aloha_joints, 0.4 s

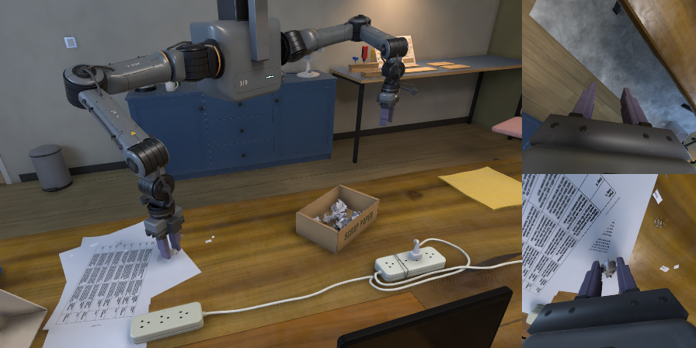R joints 87 92 -116 103 -61 -6 84, 302 -554 32, 0 0 -100, -26 96 0, 29. L joints 123 73 -131 113 -78 5 -47, 399 433 177, 0 0 -100, 11 -99 0, 45. Torso joints 391. Base. Camera 1016 -847 624, -66 60 -45, 69 73 -4
[2.143, 1.280, -2.289, 1.966, -1.357, 0.082, -0.824, 0.48, 1.515, 1.603, -2.033, 1.790, -1.063, -0.102, 1.462, 0.31, 0.391, 0.000, 0.000, 0.000]

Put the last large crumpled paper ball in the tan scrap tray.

[2.143, 1.280, -2.289, 1.966, -1.357, 0.082, -0.824, 0.48, 1.521, 1.613, -2.018, 1.798, -1.086, -0.101, 1.462, 0.27, 0.391, 0.000, 0.000, 0.000]
